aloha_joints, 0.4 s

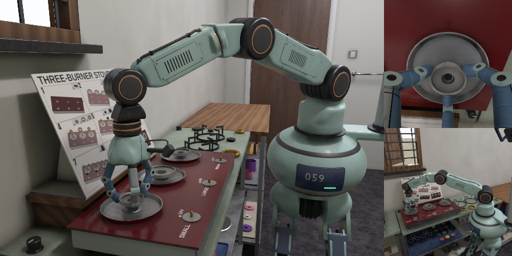R joints 43 59 49 5 67 -20, 483 -459 100, -1 1 -100, 91 -42 -1, 50, tips 0 -33 146, 29 17 146, -28 16 146. Torso joints 285. Base. Camera 1058 -166 408, -94 -25 -23, -26 97 0
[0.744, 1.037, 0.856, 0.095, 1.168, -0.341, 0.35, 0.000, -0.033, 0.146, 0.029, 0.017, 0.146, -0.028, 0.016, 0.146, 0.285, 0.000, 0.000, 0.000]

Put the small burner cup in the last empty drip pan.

[0.741, 1.053, 0.836, 0.087, 1.182, -0.335, 0.25, 0.000, -0.032, 0.146, 0.028, 0.017, 0.146, -0.027, 0.016, 0.146, 0.285, 0.000, 0.000, 0.000]
